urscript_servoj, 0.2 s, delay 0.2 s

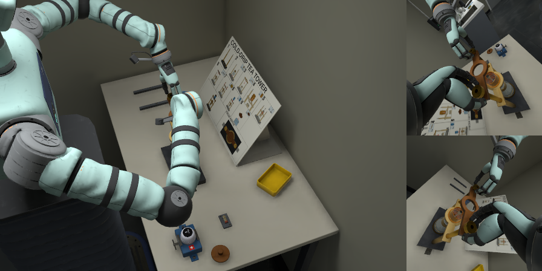R joints 53 36 -57 104 84 -72 20, 417 -6 1055, 0 -1 -100, 34 94 -1, 31, tips 13 18 105, 19 61 105, 4 61 105. L joints 49 61 -57 110 99 -61 0, 417 148 1055, -1 2 -100, -35 94 2, 30, tips 13 -17 104, 19 -61 106, 3 -60 105. Torso joints 413. Base. Camera 171 -863 2012, 22 63 -75, 94 -35 -1
servoj([0.9232, 0.6283, -0.9884, 1.8211, 1.4663, -1.2630, 0.3415]) # right
rq_move(158) # right
set_thumb([0.013, 0.018, 0.105]) # right
set_index([0.019, 0.061, 0.105]) # right
set_middle([0.004, 0.061, 0.105]) # right
servoj([0.8497, 1.0577, -0.9923, 1.9275, 1.7258, -1.0644, -0.0083]) # left
rq_move(159) # left
set_thumb([0.013, -0.017, 0.104]) # left
set_index([0.019, -0.061, 0.106]) # left
set_middle([0.003, -0.060, 0.105]) # left
set_torso([0.413])
set_base([0.000, 0.000, 0.0000])

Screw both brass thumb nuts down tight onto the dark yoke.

servoj([1.0435, 0.5104, -0.9842, 1.4497, 2.1457, -1.5718, -0.6047]) # right
rq_move(157) # right
set_thumb([0.013, 0.017, 0.105]) # right
set_index([0.018, 0.061, 0.105]) # right
servoj([0.7879, 1.0030, -0.9872, 2.1637, 1.0983, -1.4005, 1.3047]) # left
rq_move(158) # left
set_thumb([0.013, -0.018, 0.104]) # left
set_base([0.000, 0.000, -0.0002])
